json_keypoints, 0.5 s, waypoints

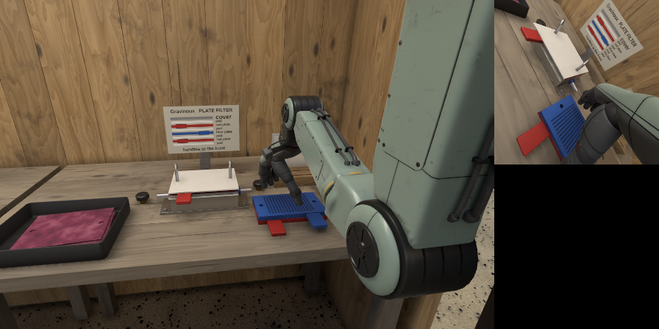R 303 -385 910, -21 -10 -97, 75 -66 -9, 115, tips 19 -18 145, 27 131 146, 5 131 147, -16 131 143. Base. Camera 158 280 1261, 32 -87 -37, -94 -35 0
{"arm": {"points": [327.7, -372.5, 1027.1, 252.4, -340.2, 916.4, 353.6, -429.0, 904.2], "thumb": [19.3, -18.0, 144.7], "index": [27.4, 130.5, 146.1], "middle": [5.2, 130.6, 147.4], "ring": [-16.4, 131.0, 142.8]}, "base": [0.0, 0.0, 0.000]}

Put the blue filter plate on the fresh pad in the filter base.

{"arm": {"points": [281.5, -435.6, 999.4, 250.0, -375.7, 879.5, 313.4, -495.1, 879.4], "thumb": [19.3, -18.1, 144.7], "index": [27.4, 129.9, 145.9], "middle": [5.2, 130.9, 147.0], "ring": [-16.4, 131.1, 142.8]}}
